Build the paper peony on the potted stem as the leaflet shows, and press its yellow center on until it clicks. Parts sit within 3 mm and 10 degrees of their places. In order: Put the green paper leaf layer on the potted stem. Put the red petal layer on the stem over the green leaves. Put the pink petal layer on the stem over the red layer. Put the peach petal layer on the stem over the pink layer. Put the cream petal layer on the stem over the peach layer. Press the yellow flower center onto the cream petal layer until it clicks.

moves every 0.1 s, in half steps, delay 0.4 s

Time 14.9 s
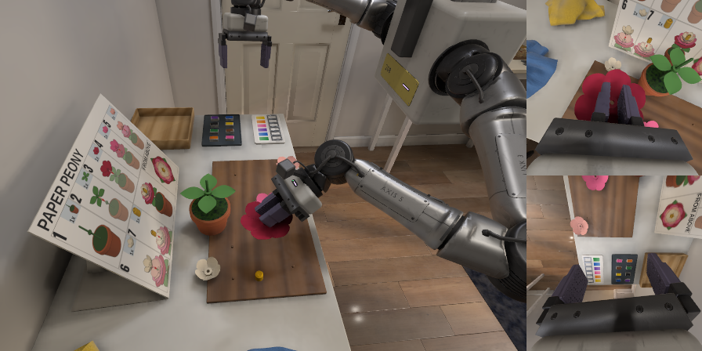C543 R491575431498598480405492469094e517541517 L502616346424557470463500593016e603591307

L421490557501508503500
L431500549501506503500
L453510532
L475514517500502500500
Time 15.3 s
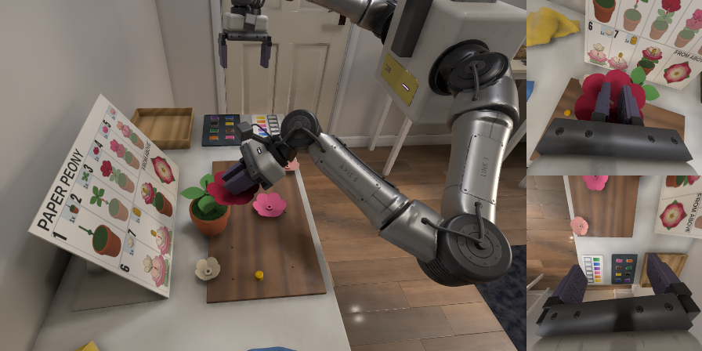C543 R491575431498598480405492469094e517541517 L484606358422558477472500596016e583599316

L491510507
hold
hold
L501506498
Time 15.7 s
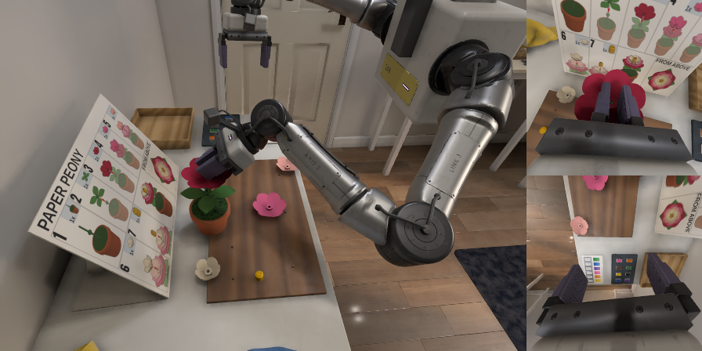C543 R491575431498598480405492469094e517541517 L471607367420557480475500597016e568603326

L501510498499498497500
L501514498
L500514500
L500518500
L501522498
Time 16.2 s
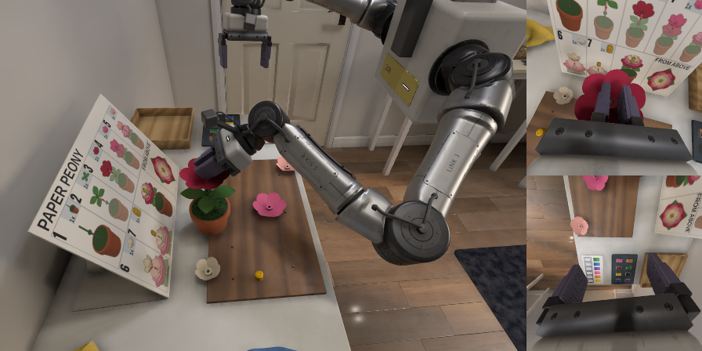C543 R491575431498598480405492469094e517541517 L470608368420557480476500597016e568604327

L500524500
L500524500
L500522500
L500520500
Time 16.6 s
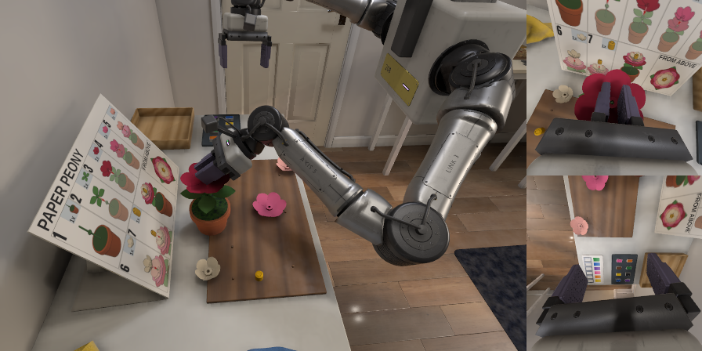C543 R491575431498598480405492469094e517541517 L470611368421558479475501597016e568605327

L500516500
L500510500
hold
hold
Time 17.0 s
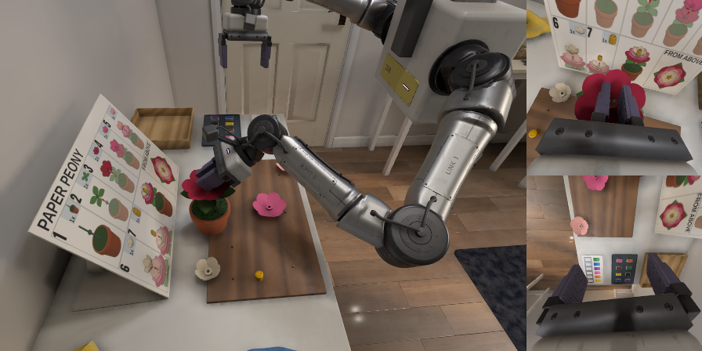C543 R491575431498598480405492469094e517541517 L470616367421558479475501597016e569607327

L500500500500500500510
L500500500500500500506
hold
hold
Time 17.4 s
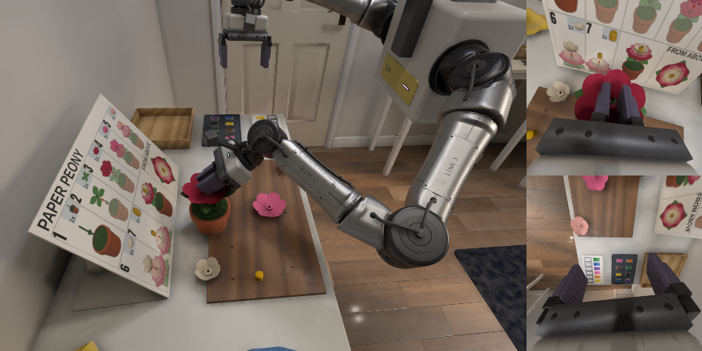C543 R491575431498598480405492469094e517541517 L470619367421558479475500597016e570607328

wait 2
L502498501
L512488503
L525476507
L551470513
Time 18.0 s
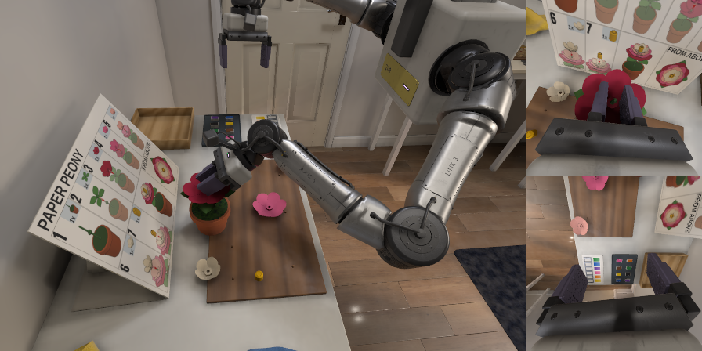C543 R491575431498598480405492469094e517541517 L470619367421558479475501597022e570607328

L575474519
L586496524
L585520526
L579546530500502500500
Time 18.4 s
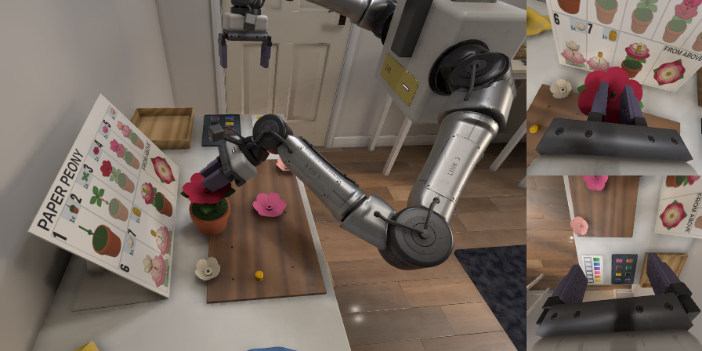C543 R491575431498598480405492469094e517541517 L474615369421558479475500597022e571607327

L572566531
L564578528
L557580525
L545576522499502502500
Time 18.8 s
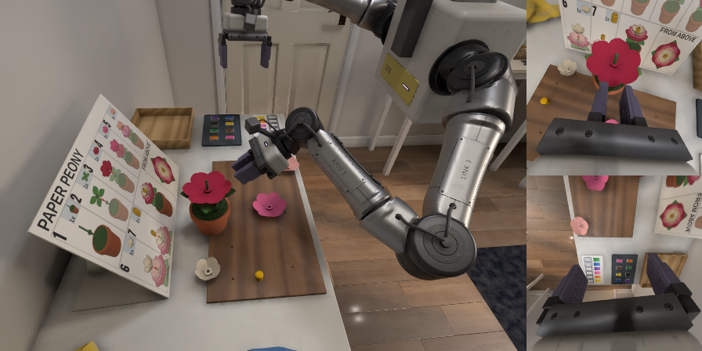C543 R491575431498598480405492469094e517541517 L490615373421558479475500597022e578606322

L532568516
L516550509
L501530503
L496514500
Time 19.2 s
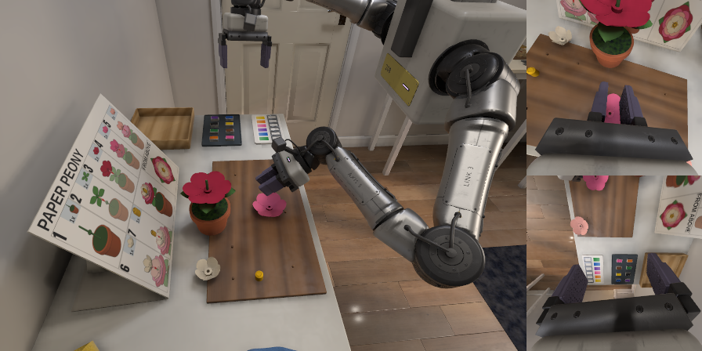C543 R491575431498598480405492469094e517541517 L505632380421557480476501597022e586613322

hold
hold
hold
L498508499
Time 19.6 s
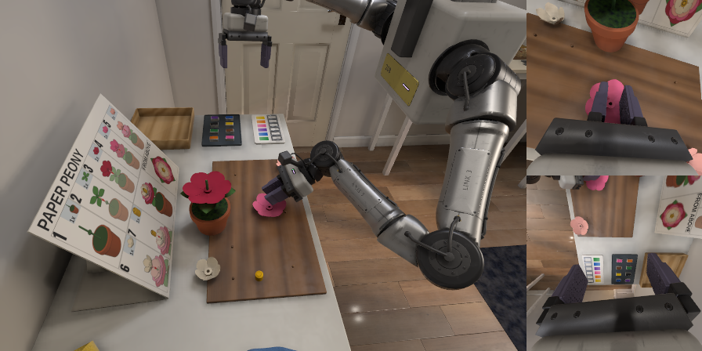C543 R491575431498598480405492469094e517541517 L508642382420557480477501597022e590617323

L498516499
L500522500503498499500
L502524501
L500520500
L500516500
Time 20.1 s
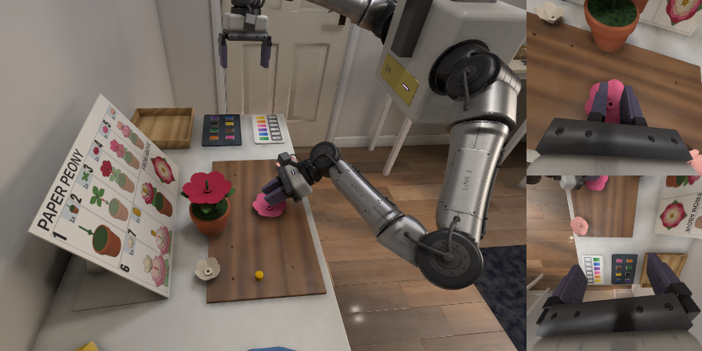C543 R491575431498598480405492469094e517541517 L508642382420557480477501597022e591618323

L500510500
L500506500
L500504500
hold
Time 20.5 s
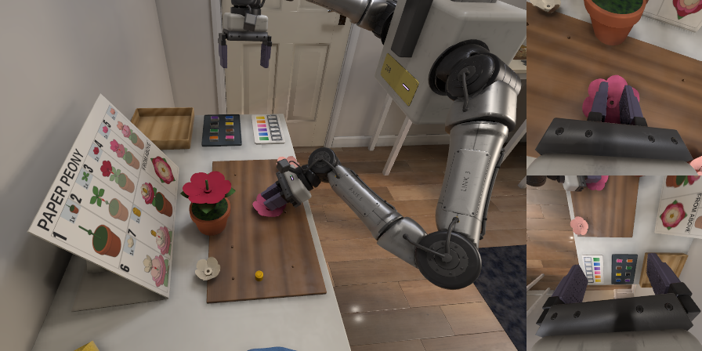C543 R491575431498598480405492469094e517541517 L508647382420557480476500597022e591620324

hold
L500500500500500500491
hold
hold
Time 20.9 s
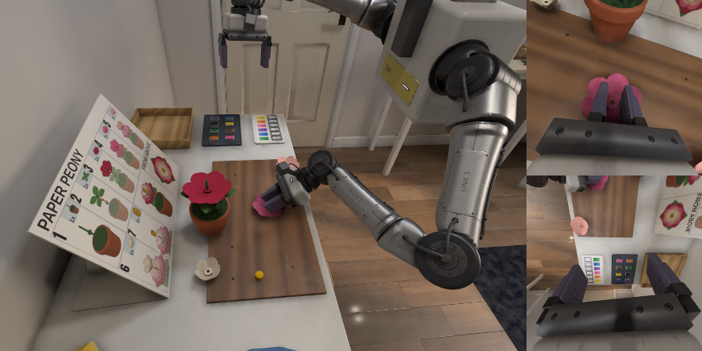C543 R491575431498598480405492469094e517541517 L508649382420557480476500597022e592620324

hold
hold
L500502500500500500494
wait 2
L500484500
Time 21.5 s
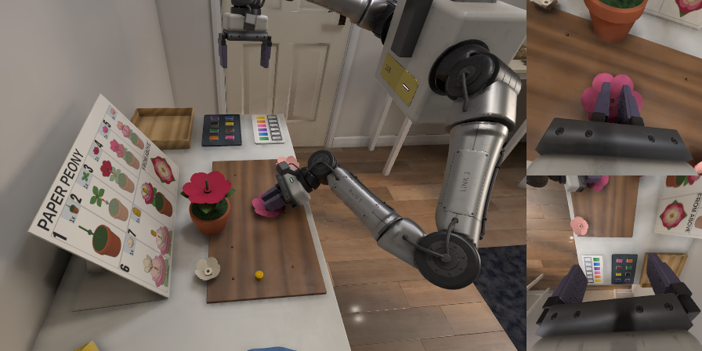C543 R491575431498598480405492469094e517541517 L508649382420557480476500597016e592620324

L500464500
L494434499500504500500
L489410500500506500500
L481400498500508500500
L476400496500508500500
L466404494500510500500
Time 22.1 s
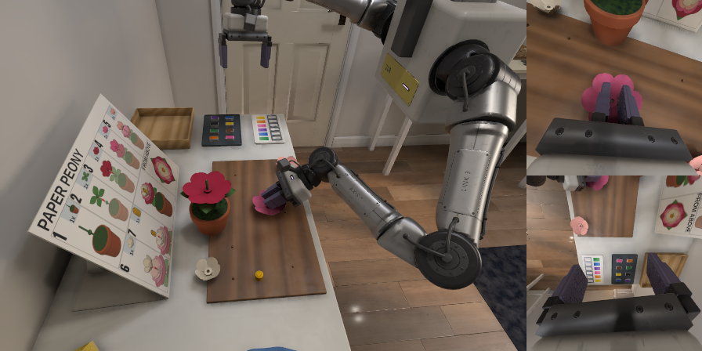C543 R491575431498598480405492469094e517541517 L508645382420557480476500597016e591619324

L454410491500510500500e466464498
L435424483499510502500
L423440477499512502500
L414458467500510500500
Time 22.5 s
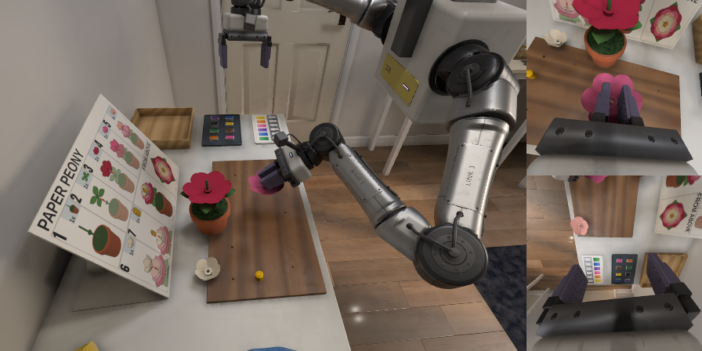C543 R491575431498598480405492469094e517541517 L504625382420557485481500598016e585610321

L412474462500508500500
L418490462499508502500
L434504467499506502500
L458514477
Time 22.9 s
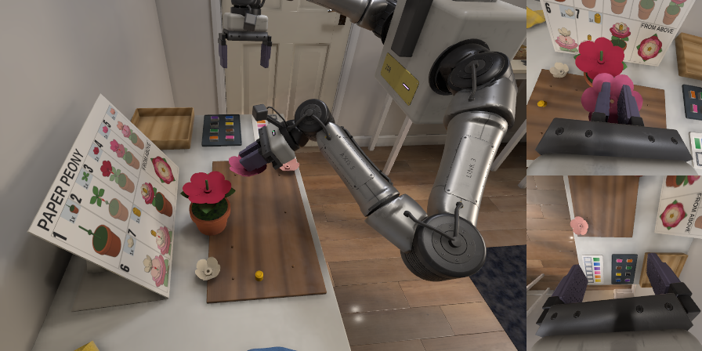C543 R491575431498598480405492469094e517541517 L493610379418557490488500599016e578603320

L477518488
L491514496
hold
hold
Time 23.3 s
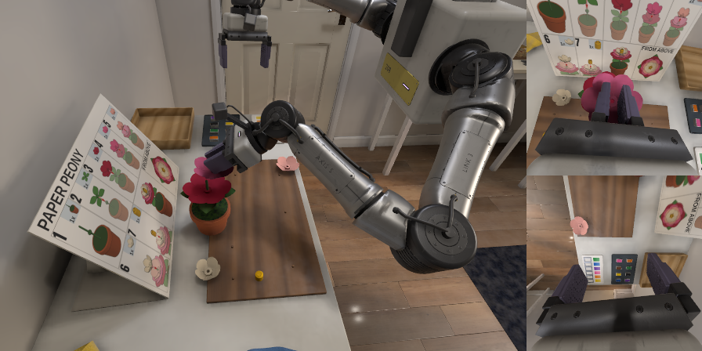C543 R491575431498598480405492469094e517541517 L475605371418557495494500600016e573599322

hold
L500504500501502498500
L500506500
L500510500
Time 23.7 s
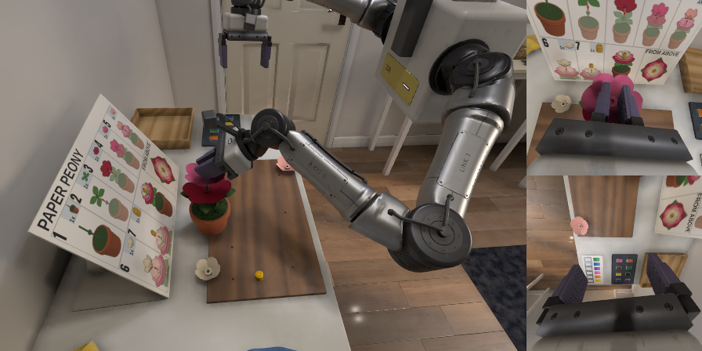C543 R491575431498598480405492469094e517541517 L471607368418557496495500600016e572600322

L500516500
L500520500
L500522500
L500524500
